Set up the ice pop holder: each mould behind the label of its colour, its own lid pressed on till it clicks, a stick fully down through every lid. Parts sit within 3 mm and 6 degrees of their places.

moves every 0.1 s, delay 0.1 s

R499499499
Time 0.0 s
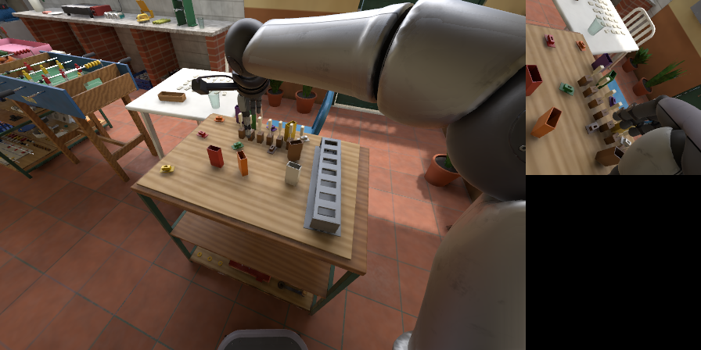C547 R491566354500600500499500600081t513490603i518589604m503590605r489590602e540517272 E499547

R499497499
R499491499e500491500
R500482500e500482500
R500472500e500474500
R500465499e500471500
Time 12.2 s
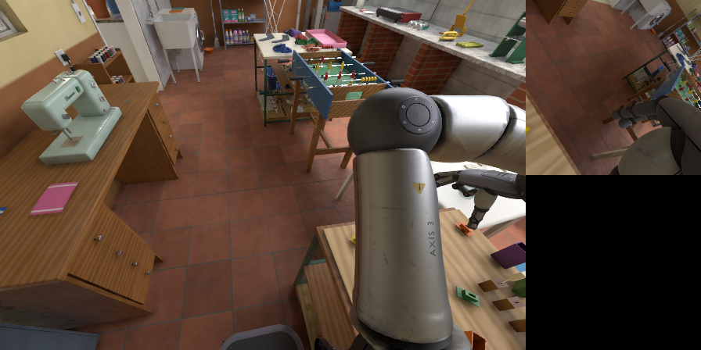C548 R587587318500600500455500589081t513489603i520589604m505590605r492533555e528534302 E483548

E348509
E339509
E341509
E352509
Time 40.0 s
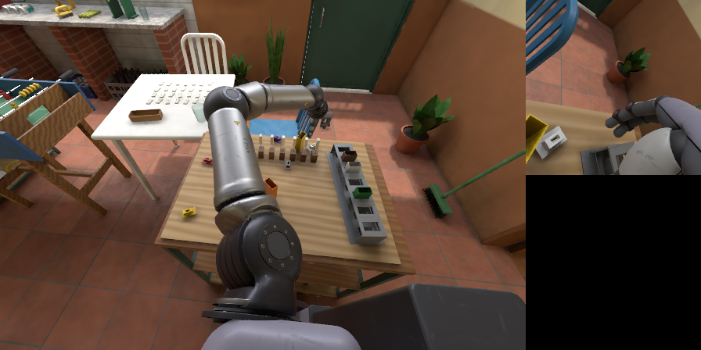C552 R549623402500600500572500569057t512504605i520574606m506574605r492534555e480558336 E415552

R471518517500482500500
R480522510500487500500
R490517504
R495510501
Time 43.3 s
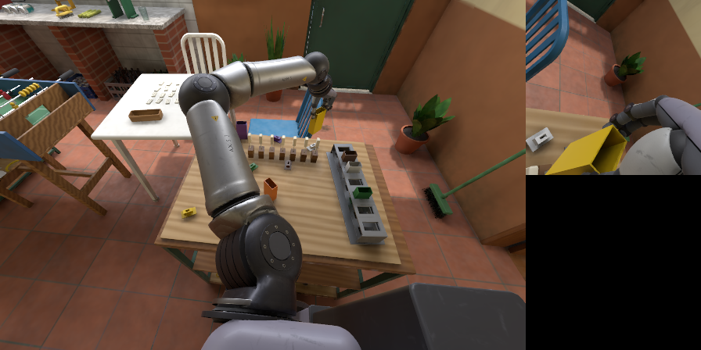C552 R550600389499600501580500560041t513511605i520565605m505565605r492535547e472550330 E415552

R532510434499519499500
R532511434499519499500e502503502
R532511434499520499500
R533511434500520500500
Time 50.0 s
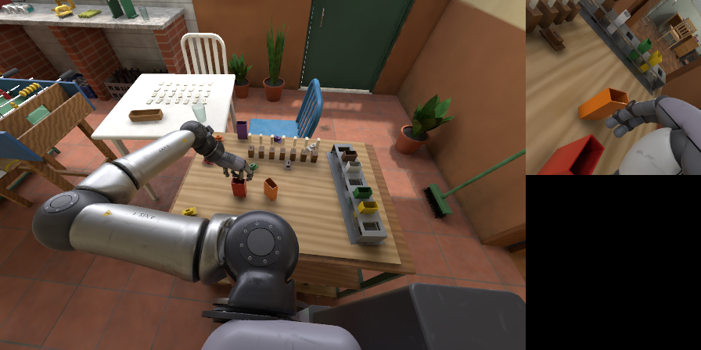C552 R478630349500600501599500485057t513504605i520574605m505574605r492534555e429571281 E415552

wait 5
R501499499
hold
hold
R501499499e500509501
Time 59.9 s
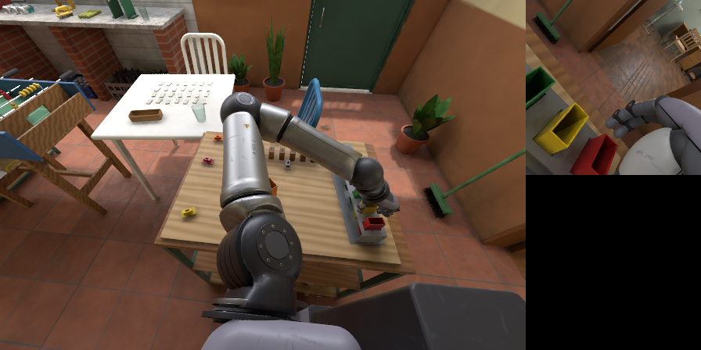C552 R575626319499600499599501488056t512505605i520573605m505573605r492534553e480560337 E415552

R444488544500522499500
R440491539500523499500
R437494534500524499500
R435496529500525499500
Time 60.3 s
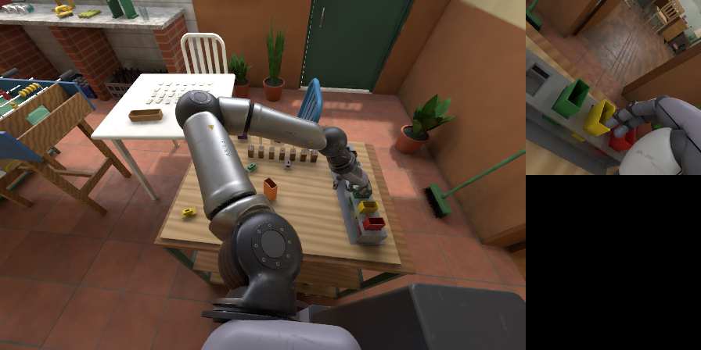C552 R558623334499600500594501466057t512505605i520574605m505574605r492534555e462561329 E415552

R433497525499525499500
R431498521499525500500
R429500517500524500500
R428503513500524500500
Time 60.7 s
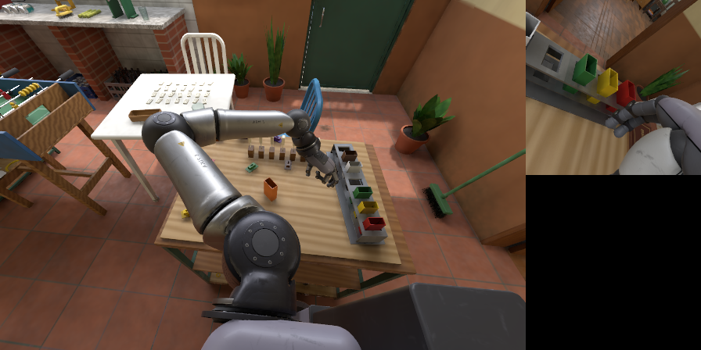C552 R538622342501600500582499443057t512505605i520574605m505574605r492534555e449566320 E415552

R428505510500523500500e476511475
R432509507500521501500e480510478
R440514505500517501500
R455519502500512501500
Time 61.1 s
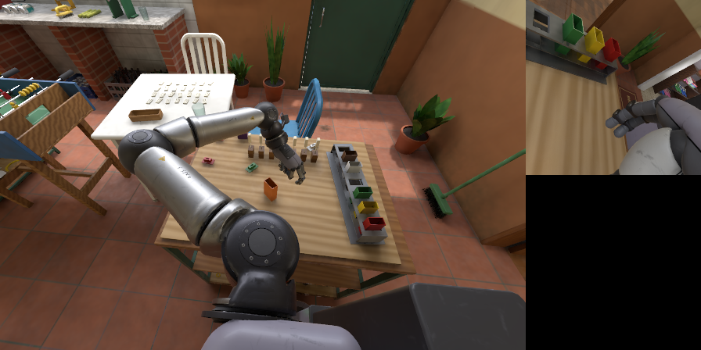C552 R516624346502600500567499426057t512505605i520574605m505574605r492534555e442570312 E415552

R470521500500508501500
R484516500
R492509499
hold
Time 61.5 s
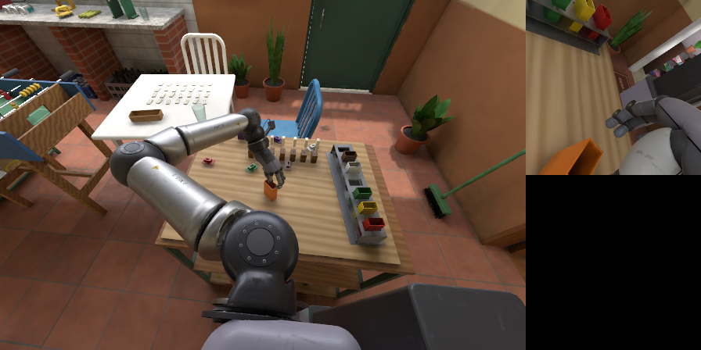C552 R507630346501600500560499420057t512505605i520574605m505574605r492534555e440572310 E415552

R499501499
hold
hold
hold
hold
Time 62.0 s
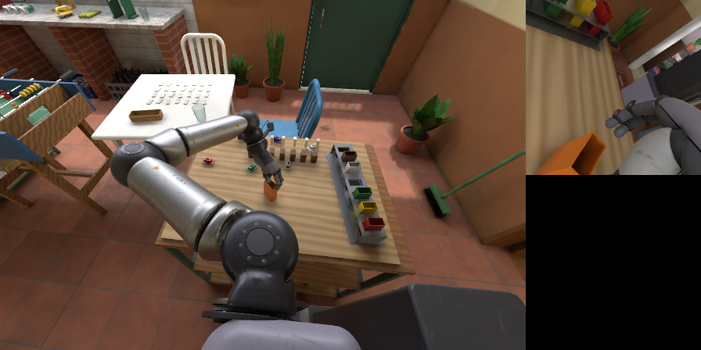C552 R506631346501600500560499420057t512505605i520574605m505574605r492534555e440572310 E415552

R501499499
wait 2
R501509499501500501500
R500517499
R500522499
R500520499t500503500i500496500m500496500
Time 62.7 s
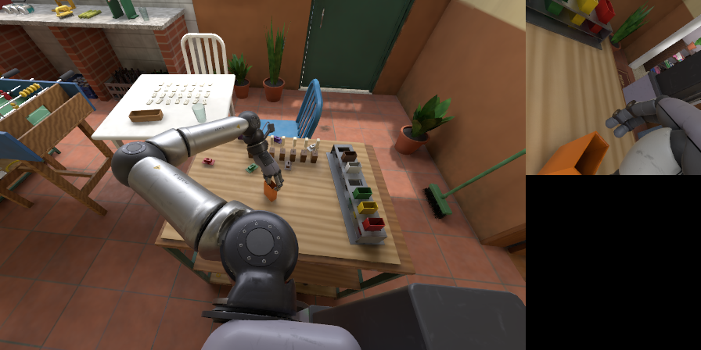C552 R506634346500600500560500420057t512505605i520574605m505574605r492534555e441573311 E415552

R500514499t500511500i500488500m500488500
R500509499t500511500m500488500
R500505499t500510500i500495500m500495500
Rt500502500i499499500m500499500
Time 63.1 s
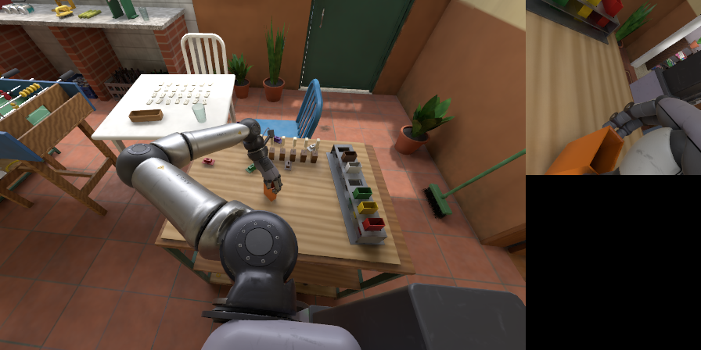C552 R506639346500600501560500420042t512510605i520565606m505565606r492534555e441575311 E415552

Rt501508499i499497499m500497499r500500499
Rt501513498i499493499m500494498r500500497
Rt501514498m500493498
R501497500t501515498i499491499m500492498r500500498
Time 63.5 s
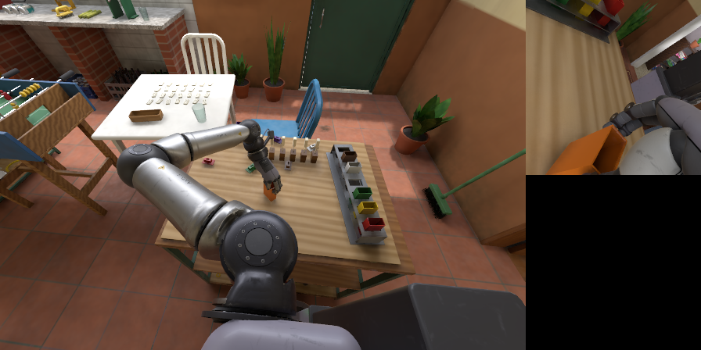C552 R506639346500600501560501420042t512511605i520565605m505565605r492534553e441575311 E415552

R503487501500499500500r500500498
R508476504500497500500r500500498
R522467513500494500500i500492499r500500498e510492512
R538464522500490500500e519495523
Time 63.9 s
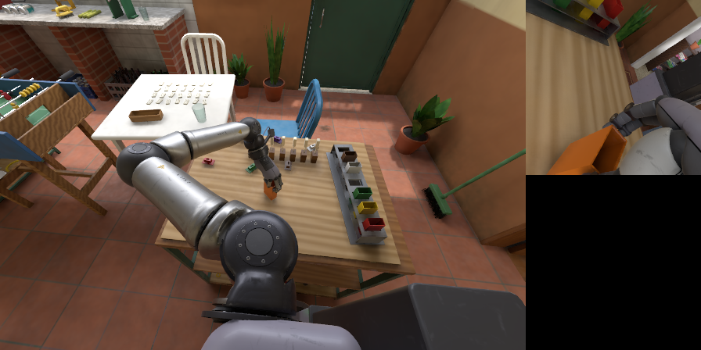C552 R508635347500600501561501421041t512511605i520565605m505565605r492534551e442573312 E415552

R552466530500485500500r500501498
R559470535500481500500
R562475537500478500500
R563477537501477500500r500501499
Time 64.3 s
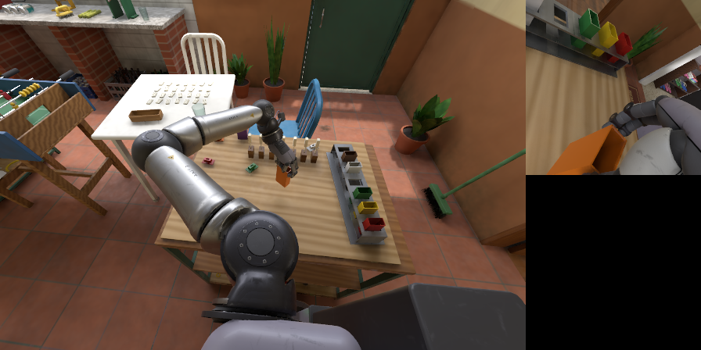C552 R523625357499600500573501431041t512511605i520565605m506565605r492534549e451571322 E415552

R564479538501477499500
R565480538501477499500
R565481539501477499500r500501499
R565482539501477499500
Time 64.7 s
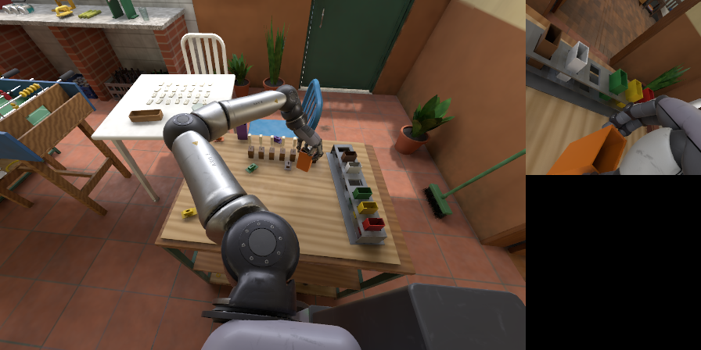C552 R542619369499600500587501451041t512511605i520565605m506565605r492535548e465569332 E415552

R565483539501477499500
R565486539501477499500
R565490539501476500500
R564496539501477500500
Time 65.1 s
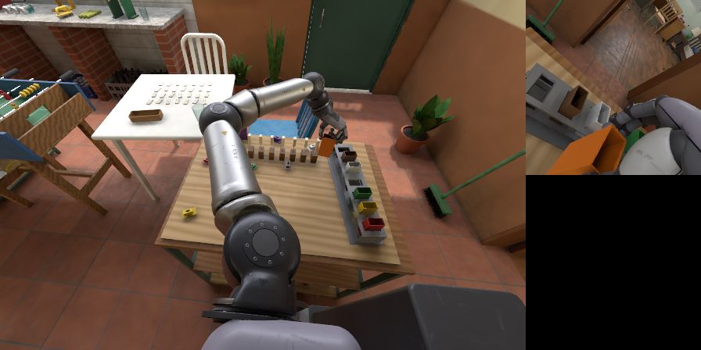C552 R563614381500600500596500474041t512511605i520565605m506565605r492536547e484568338 E415552

R559507536501480500500
R550518531501484500500
R534525521501489500500
R519526512501493500500
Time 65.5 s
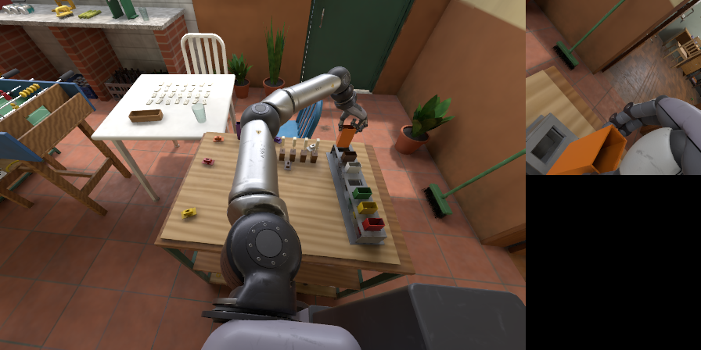C552 R581616392499600499600501494041t512511605i520565605m506565605r492536547e504573340 E415552

R508519506
R502511502
R500504500501499499500
hold
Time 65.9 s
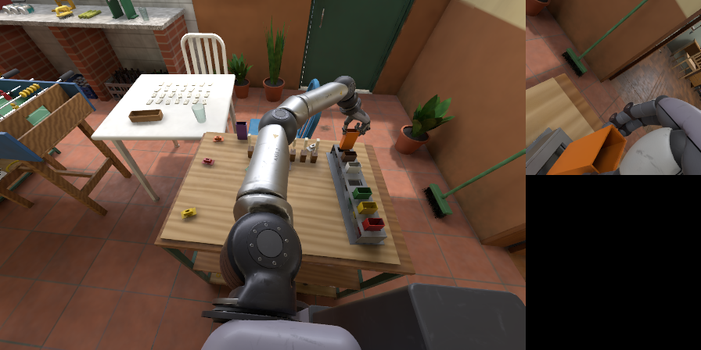C552 R584622394499600500600501498041t512511605i520565605m506565605r492536547e508574339 E415552

hold
hold
R498502499501501501500
R497505500
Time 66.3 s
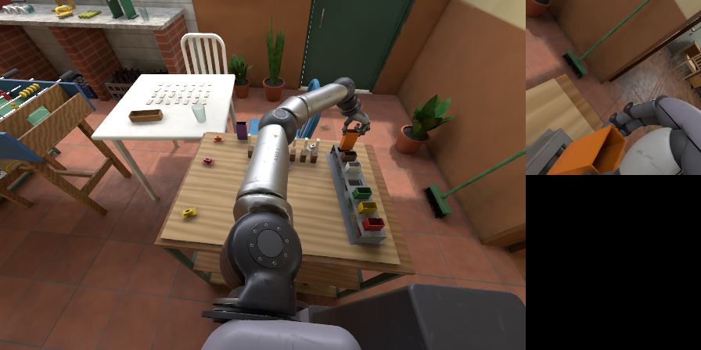C552 R584623394500600500600500499041t512511605i520565605m506565605r492536547e508574339 E415552

R497508500t502516498
R498509499501501500500
R498513499
R499518499
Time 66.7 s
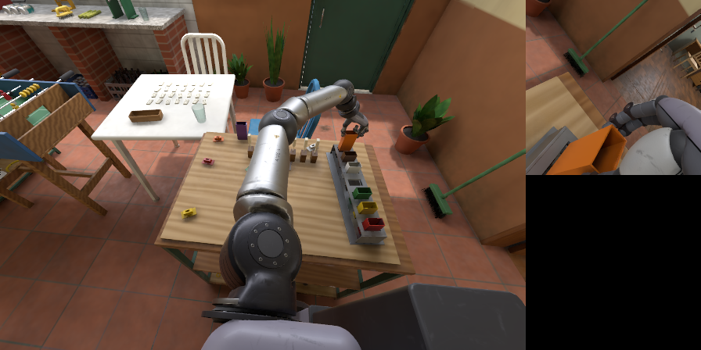C552 R584626395499600501600501498041t513511605i520565605m506565605r492536547e508575339 E415552

R498524499
R498527499
R498525499
R498522499
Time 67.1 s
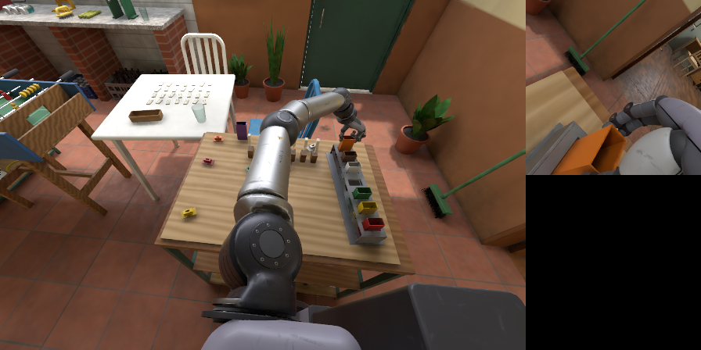C552 R584633395499600502600501497041t513511605i520565605m506565605r492536547e509576339 E415552

R499515499
R498510499
R498505499
hold
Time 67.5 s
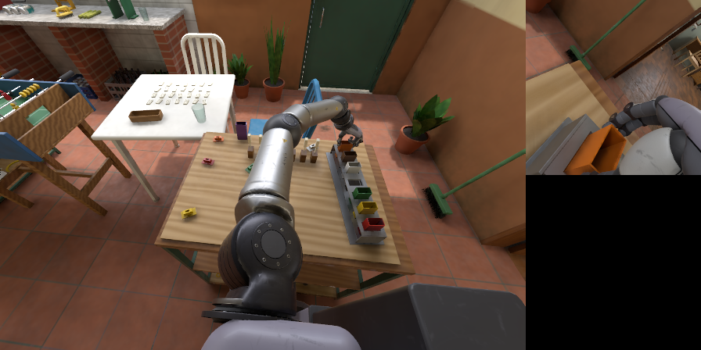C552 R584638395499600502600501497041t513511605i520565605m506565605r492536547e510577339 E415552

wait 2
Rt501511498i499494499m499494499
R499499499t500504500i500498500m500498500
Rt500499500i500501500m500501500
R499496499t500498500i500502500m500502500
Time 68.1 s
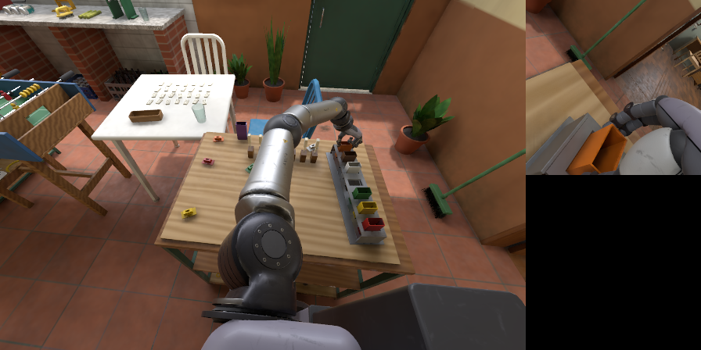C552 R584638395499600502600501497043t512510605i520566606m505566605r492536547e511577339 E415552

R498486499500499500500t500497500i500503500m500503500
R495474500500498500500t500496500i500504500m500504500
R480467504500494500500t500495500i500506500m500506500r500499504
R463465509500490500500t500497500
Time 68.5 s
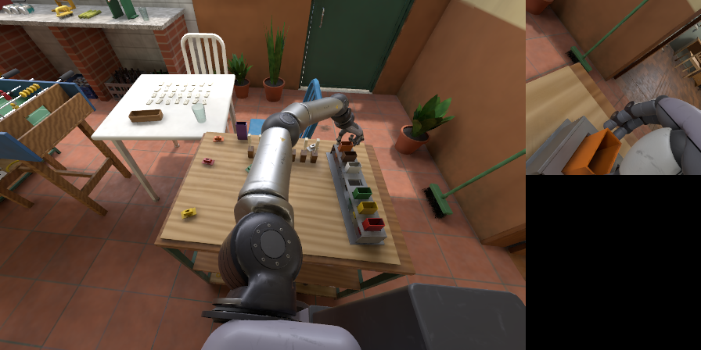C552 R582633395499600502600501499052t512506605i520571606m505571605r492536548e508575339 E415552

R449472514500484500500r500499504
R443479516500480499500t500504500i499496500m500495500r500499506
R442486516500477499500t500510500i499490500m500495500
R442490516500476500500i500496500m500495500r500499503
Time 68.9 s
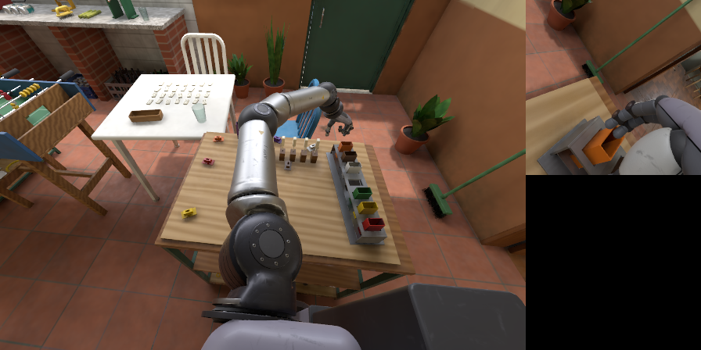C552 R567626400499600502598500518048t512509605i520569606m505570605r492534555e493570340 E415552

R442493516500475500500t500504500i500495500m500495500
R442494516499475500500t500499500i500499500m500499500
R442495517500475500500t500503499i500496499m500497499r500500499
R442496517500474500500t500502500i500498500m500497500r499500500
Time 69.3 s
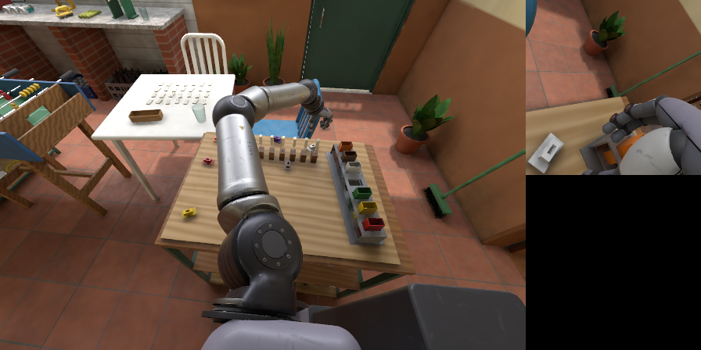C552 R549624405499600501590501544039t512513605i520564605m505566605r492534555e481564337 E415552

R442496517500474500500t500504500i500497500m500497500r500500499
R442496516500474499500t501500500i500501500r500500501
R442496516500475499500t500499500i500501500
R442497516500475500500t500499500i500501500
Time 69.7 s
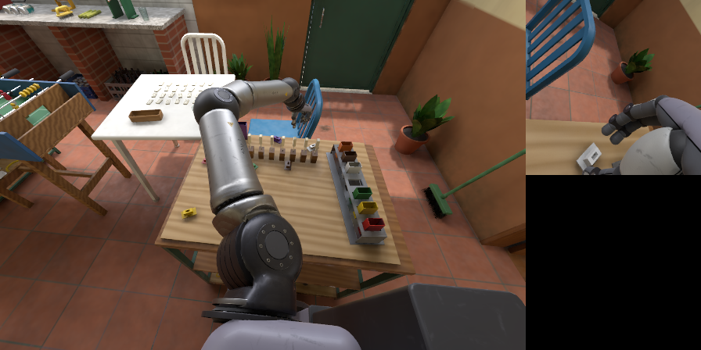C552 R531623411499600501574500567035t513515604i520564605m505563605r492534556e475558334 E415552

R443497516500475500500
R443497517500474500500
R443496517500474500500r500500499
R443497516500474500500
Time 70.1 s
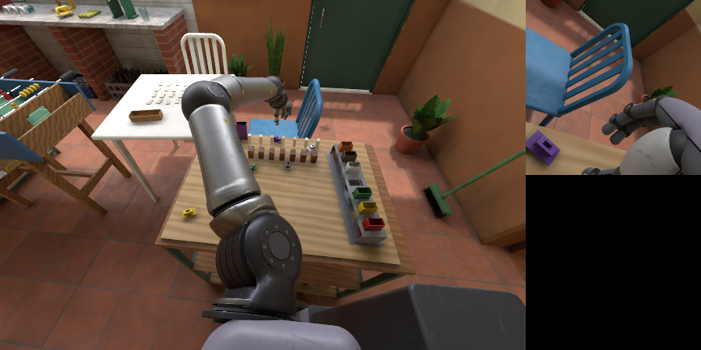C552 R513623417500600500553500585036t513515605i520564605m505563605r492534556e472554332 E415552

R442498516500475500500
R442499516500475500500
R442501517501475500500
R442503517501475500500
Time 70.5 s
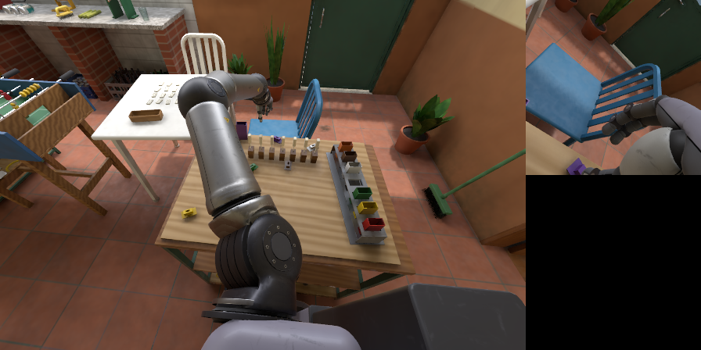C552 R496623422500600500529500596036t513515605i520564605m505563605r492534555e472553331 E415552

R444508516501478500500
R447513515500482500500
R459518511500487500500
R472521508500491501500
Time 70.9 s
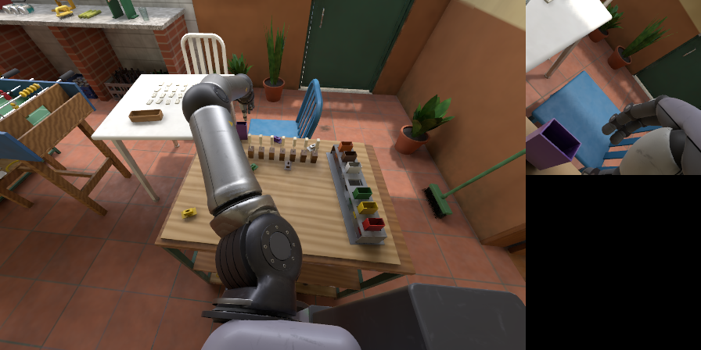C552 R479626427501600500508500600036t513515605i520564605m505563605r492534555e473558333 E415552

R486516503
R494509501
hold
hold
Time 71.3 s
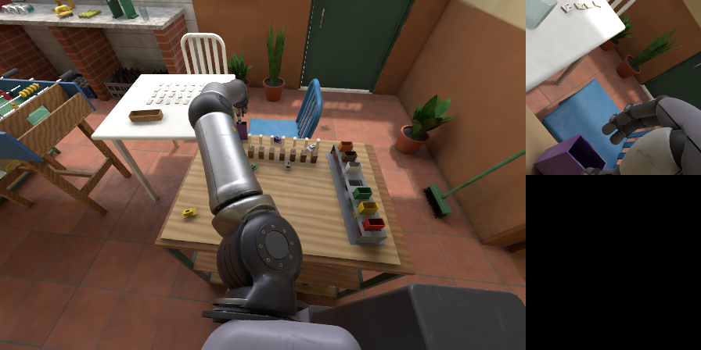C552 R475631428500600500503500600036t513515605i520564605m505563605r492534555e473562334 E415552

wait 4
R500499498
hold
R499499498
hold
hold
hold
Re497505498
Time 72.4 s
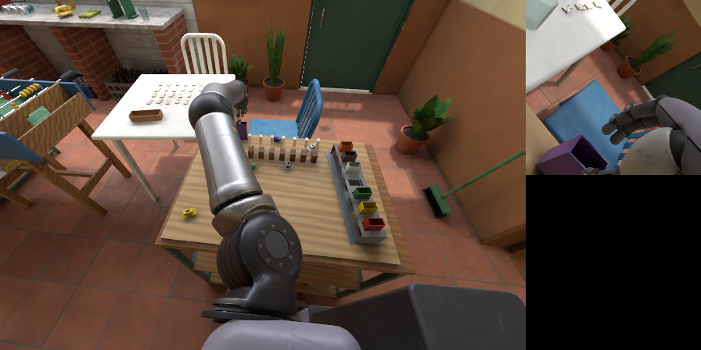C552 R475631428500600500503500600036t513515605i520564605m505563605r492534555e473562334 E415552

Re493509498
Re488515497
Re486519497
Re486521496
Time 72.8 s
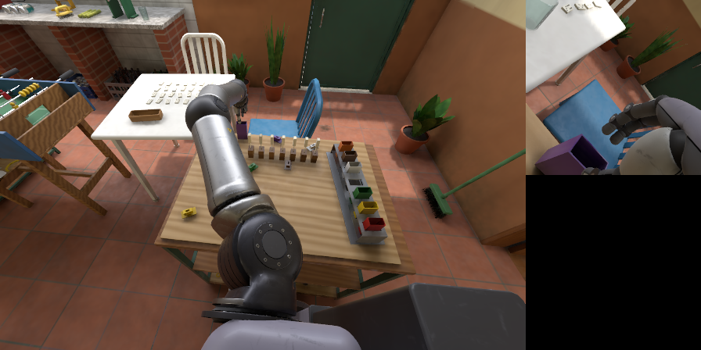C552 R475630428500600500503500600036t513515605i520564605m505563605r492534555e470564333 E415552

Re487523496
Re488525495
Re489528497
hold
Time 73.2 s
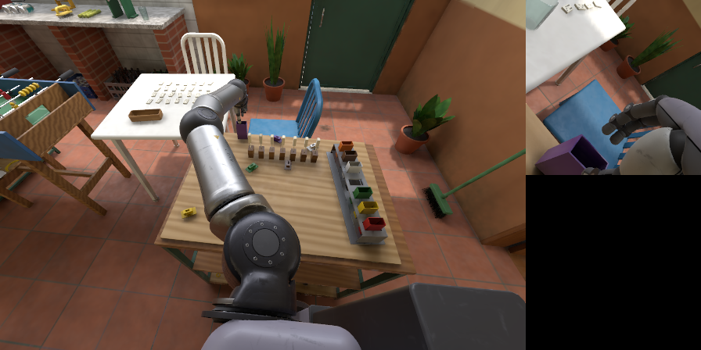C552 R475630428500600500503500600036t513515605i520564605m505563605r492534555e466571332 E415552

R500499499
hold
hold
hold
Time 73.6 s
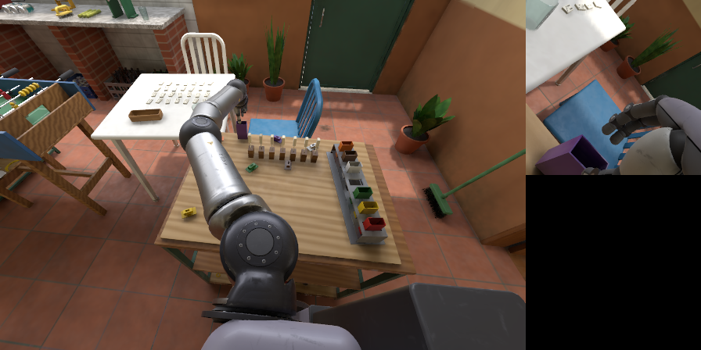C552 R475630428500600500503500600036t513515605i520564605m505563605r492534555e465574332 E415552

hold
R501508499
R502517499501500499500
R502522499
R502520499t500504500i500496500m500496500
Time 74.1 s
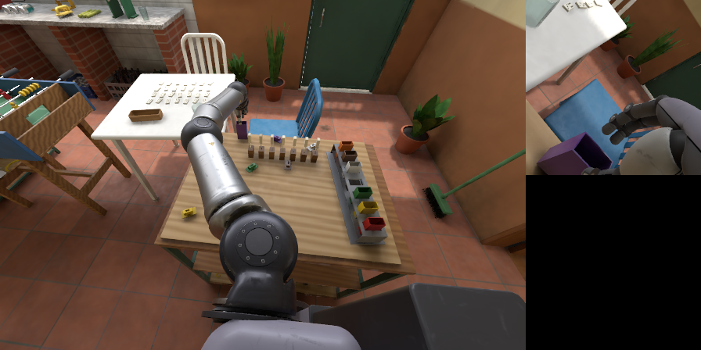C552 R476634428500600500503500600036t513515605i520564605m505563605r492534555e466576332 E415552

R501515499500500500500t500512500i500488500m500488500
R501509499t500512500i500488500m500488500
Rt500504499i500498499m500498499
R500502498t501509497i499498498m500499498r500500498
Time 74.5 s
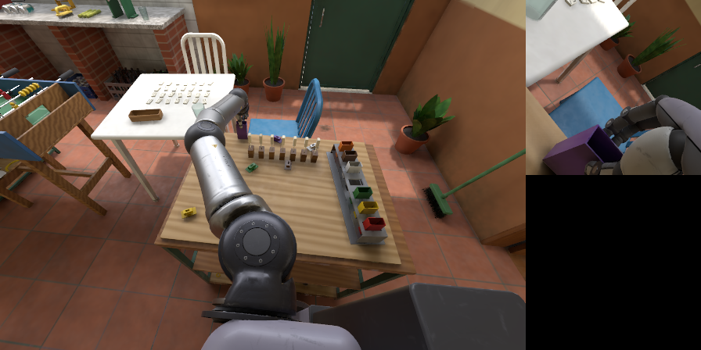C552 R476638429500600501503499600021t513522605i520555606m506555606r492534555e467578333 E415552

Rt501514495i499496498m500496497
Rt501513496i499494499r500500497
Rm499494498
R500498499t501511497r500500498
R500487499r500500498
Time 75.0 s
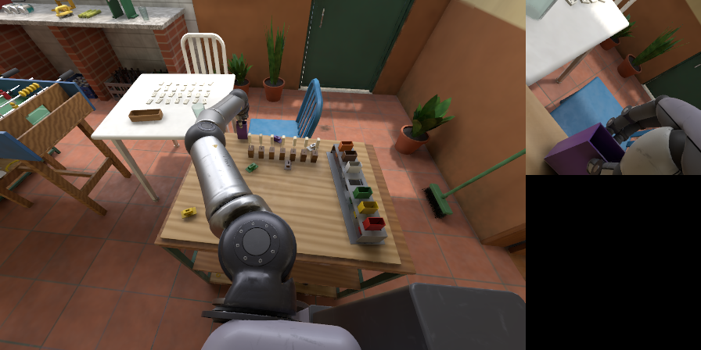C552 R476638428500600500503500600019t513524604i520556605m505556604r492534552e467578333 E415552

R501473498r500500498
R503454496
R508440492r500501498e490472494
R515434487
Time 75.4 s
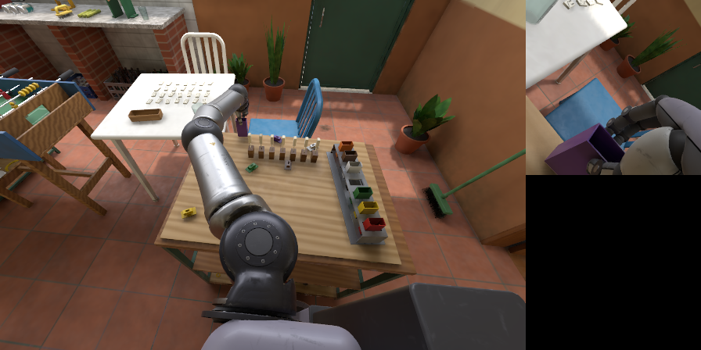C552 R476630428500600500503500600020t513524604i520556605m505556604r492534550e465572331 E415552

R525434481
R535441474r500501499
R544450468e493466489
R552463462500499500500e496471490
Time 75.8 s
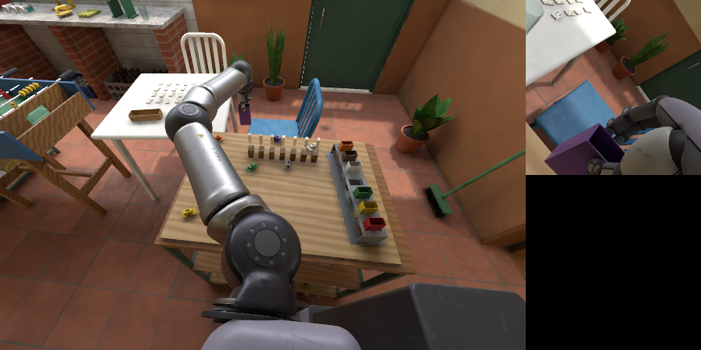C552 R484610422500600500503500600019t513524604i520556605m505556604r491535548e461560328 E415552

R557474459e499476492
R559485457
R561493456
R561499455
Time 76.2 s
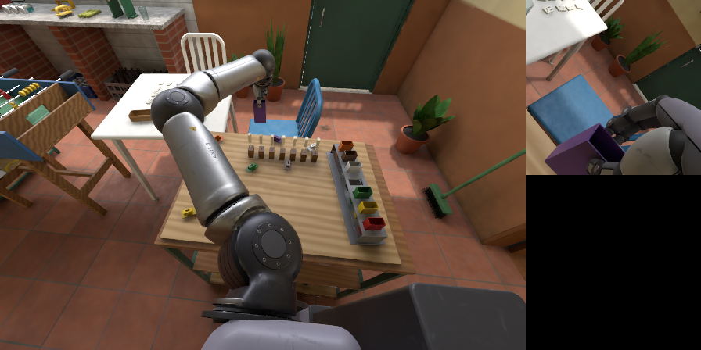C552 R501602410500600501502499600019t513524604i520556605m505556604r491536548e461553326 E415552

R562503455e515490505
R562504455e518494508
R562505455e522498511
R561505455e526499513
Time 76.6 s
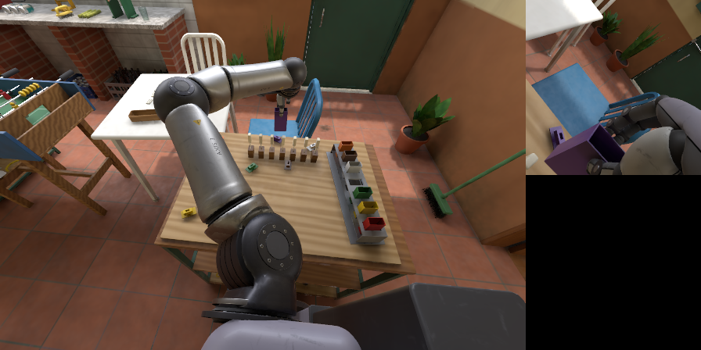C552 R521603397500600501502499600019t513524604i520556605m505556604r491536548e466550328 E415552

R561505456e530502515
R561505456
R561505455t500511497i500493498r500501499
R561505455500499500500
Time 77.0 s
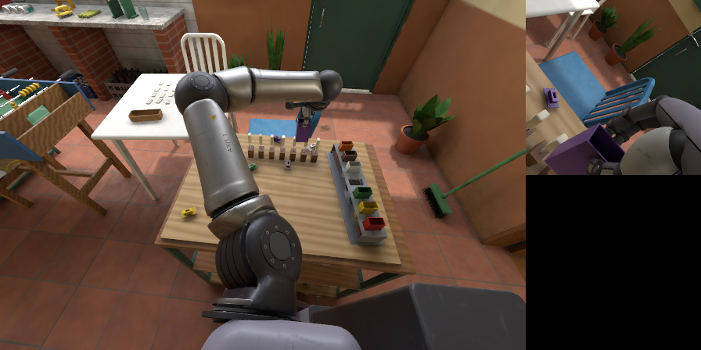C552 R540605383500600501502499600019t513524604i520556605m505556604r491536548e476551332 E415552

R561506455
R561507456
R561510456e553538516
R560514456e556548513
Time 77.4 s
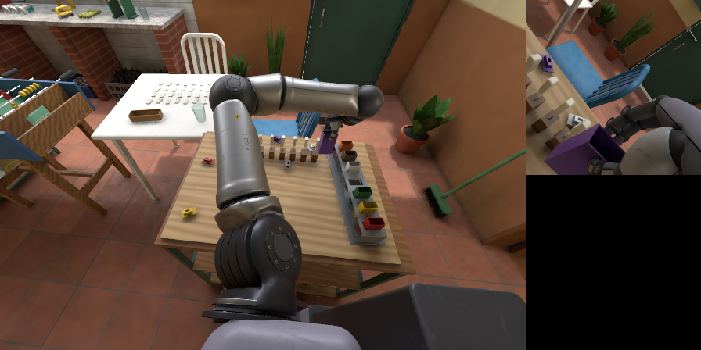C552 R559607370500600501501499600019t512524604i520555605m505556604r491536547e491557338 E415552

R558517457e559552508
R553522461
R545526466
R532528476
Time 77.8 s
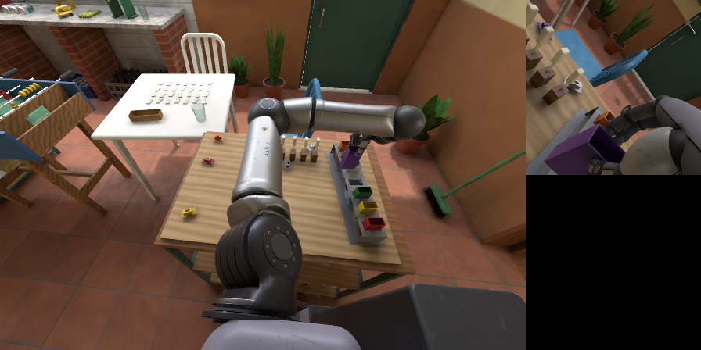C552 R577613357500600500501500600019t512524604i520555605m505556604r491536547e508572339 E415552

R519527485
R508520492
hold
hold
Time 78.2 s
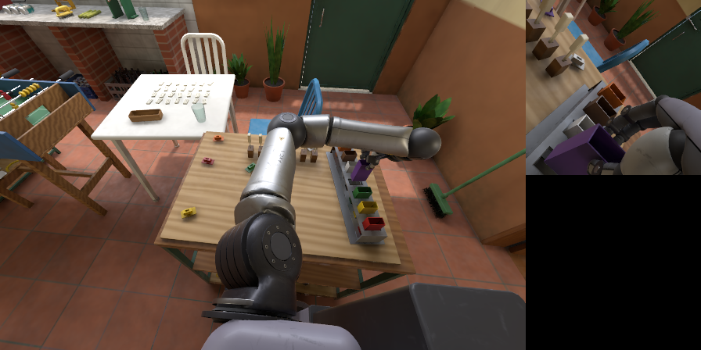C552 R583621353500600500501500600019t512524604i520555605m505556604r491536547e513576338 E415552

hold
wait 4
R498498500
hold
hold
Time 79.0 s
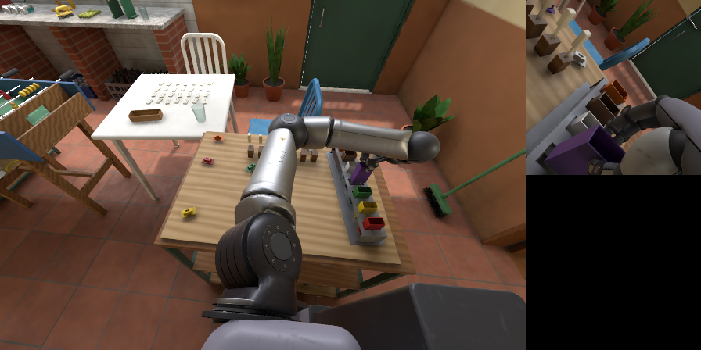C552 R583622353500600500501500600019t512524604i520555605m505556604r491536547e513576338 E415552

hold
R499501499501501501500
R499504498
R499507498502501501500t502512497i498493498m500495499
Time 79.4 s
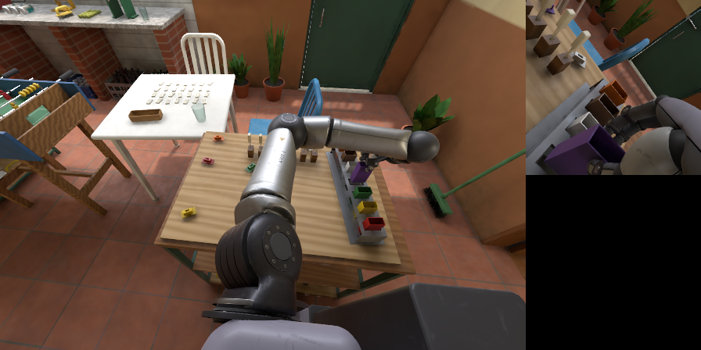C552 R583622353499600501502499600019t512524604i520555605m505556604r491536547e513576338 E415552

R499510498501501501500
R499514499
R499519499
R499524499
